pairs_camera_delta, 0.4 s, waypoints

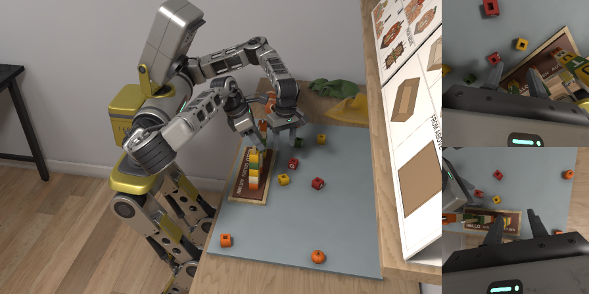R 113 -17 1304, 50 69 53, 6 58 -81, 47. L 213 -9 1478, 5 83 56, -92 25 -29, 47. Base. Camera 1027, -4 -81 -59

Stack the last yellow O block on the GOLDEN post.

R: position x=-15 y=+67 z=-103 rotation rx=-0.2 ry=-10.4 rz=+0.1 | L: position x=+2 y=+86 z=+20 rotation rx=+2.0 ry=+2.4 rz=+2.4 | base forward=+0 left=+0 turn_left=+0.0
